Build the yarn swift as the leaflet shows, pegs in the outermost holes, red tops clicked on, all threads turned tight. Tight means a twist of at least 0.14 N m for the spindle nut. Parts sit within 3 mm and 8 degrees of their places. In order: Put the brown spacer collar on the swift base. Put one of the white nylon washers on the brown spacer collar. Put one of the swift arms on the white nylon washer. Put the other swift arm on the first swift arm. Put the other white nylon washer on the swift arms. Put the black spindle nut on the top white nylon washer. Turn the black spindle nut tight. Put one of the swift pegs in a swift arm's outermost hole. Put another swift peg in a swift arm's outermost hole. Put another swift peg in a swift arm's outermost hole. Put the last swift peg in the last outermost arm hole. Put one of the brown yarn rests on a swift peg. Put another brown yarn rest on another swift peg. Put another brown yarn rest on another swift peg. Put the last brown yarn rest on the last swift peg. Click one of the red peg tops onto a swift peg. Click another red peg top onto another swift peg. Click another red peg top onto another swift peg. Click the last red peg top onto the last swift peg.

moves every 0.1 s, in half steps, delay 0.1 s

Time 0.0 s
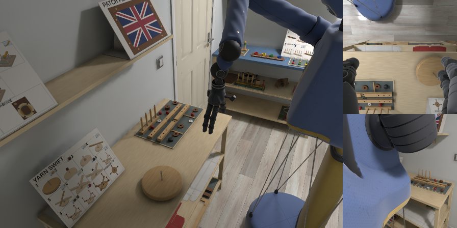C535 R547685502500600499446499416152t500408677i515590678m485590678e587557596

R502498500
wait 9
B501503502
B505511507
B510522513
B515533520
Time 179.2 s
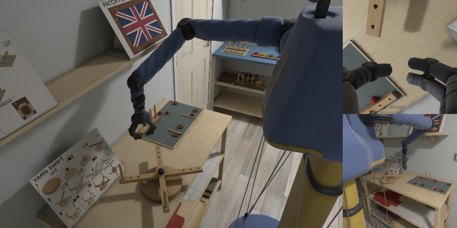C535 R451742548500600499404500471026t500475659i515523660m485523660e522605610

R527534612500510500500e547518562
R527536611500510500500e547520558
R522534615500510500500e548518555
R518534612503510501500e545520548
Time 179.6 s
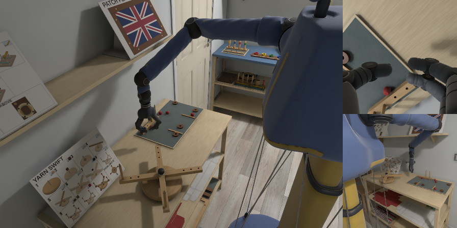C535 R455750572500600499402500478026t500475659i515523660m485523660e532608623

R511532615503510501500e539518540
R507530611500508500500e531516530
R500524600500506500500
R497518582503504501500
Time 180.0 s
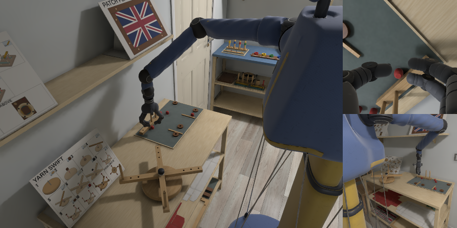C535 R456756592501600499401500483026t500475659i515523660m485523660e540611630

R495510559
R496506537501502502500
R496500517
R500498504
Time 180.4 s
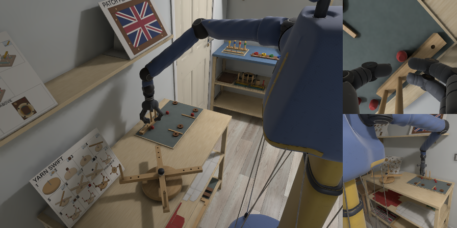C535 R455758602500600499401500485026t500475659i515523660m485523660e542612632

hold
hold
R499502512
R495508528
R493510540
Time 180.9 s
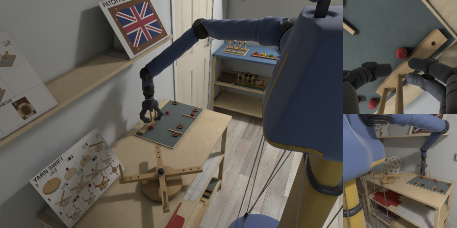C535 R454760606500600500401500485026t500475659i515523660m485523660e542613632

R494506542e496508495
R494502537e493504494
R494500531
R498500520
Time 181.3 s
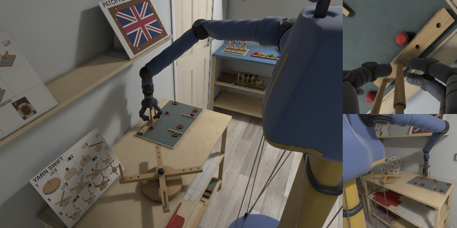C535 R453761614500600499401500485026t500475659i515523660m485523660e542613632

R501500513
R501498506
R502498504t500505500i500496500m500496500
Rt500506500i500495500m500495500
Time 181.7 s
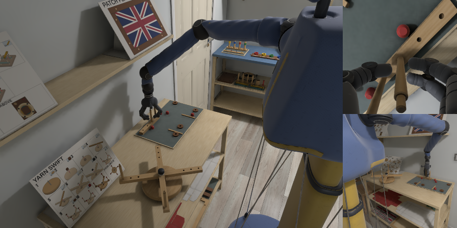C535 R453762615500600500401500485022t500477659i515522660m485522660e543614632

Rm500495500
Rt500504500i500495500m500495500
Ri500495500m500495500
Rt500503500i500495500m500495500
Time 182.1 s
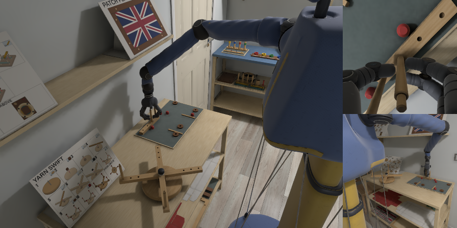C535 R453762615500600500401500485013t500482659i515517660m485517660e543614632

Rt500504499i500495500m500495500
Ri500495500m500495500
Rt500504500i500499500m500495500
Rt500499500i500501500m500495500
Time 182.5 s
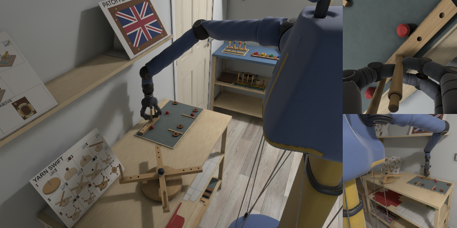C535 R453762615500600500401500485004t500485659i515513661m485510660e543614632

Rt500500499i500498499m500500499
Rt500501498i500496498m500500499
hold
Rt500503499m500499500
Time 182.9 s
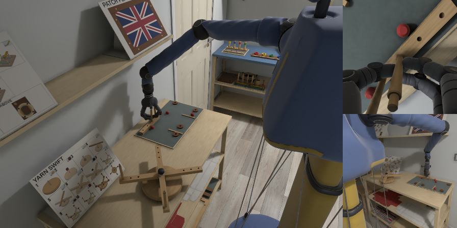C535 R453762615500600500401500485004t500484658i515513660m485509659e543614632

Ri500497499
hold
hold
R501486497
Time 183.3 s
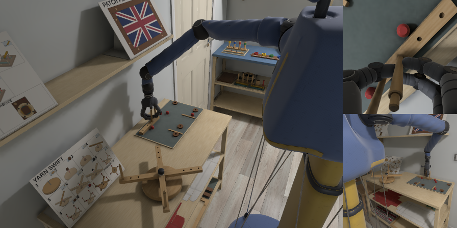C535 R453762615500600500401500485003t500485658i515513660m485509659e543614632

R501476497
R504468494500498500500
R510468487500492500500
R521474463500476500500
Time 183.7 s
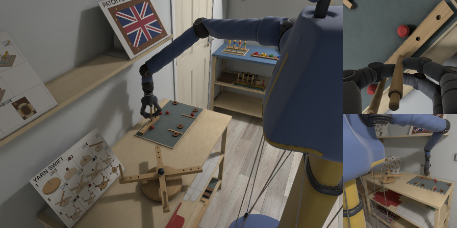C535 R454756614499600500402499481003t500485658i515513660m485509659e544610634

R534484439502458499500e495476498
R551490412502440499500e495472498
R559486396499426498500e491470495
R565484389499420498500
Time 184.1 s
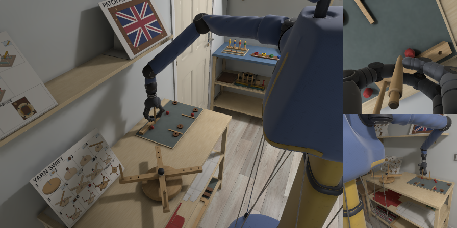C535 R463754598499600500416500445003t500485658i515513660m485509659e544604635

R565480389499418498500e497492497
R564482387499418498500e496500495
R563480390499418498500e482490484
R561478390499418498500e474488476
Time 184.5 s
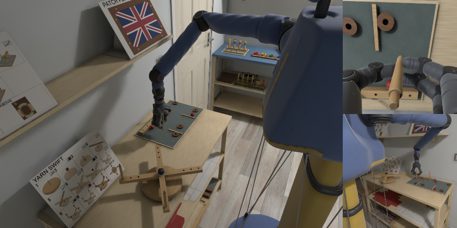C535 R477750572499600501469500405003t500485658i515513660m485509659e542600633

R560478388499418498500e480508480
R560478388499418498500e476508475
R562478388499418498500e465492465
R561478390499418498500e455482452
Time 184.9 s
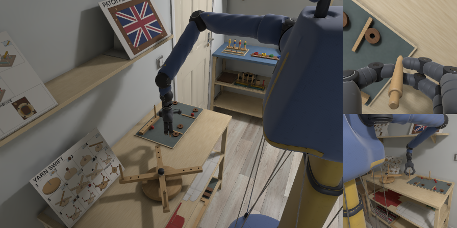C535 R488747552499600500520501402003t500485658i515513660m485509659e536599628

R561478390499418498500e453480448
R562478388499416498500e450482441
R563478390499418498500
R560478388499418498500e444484426
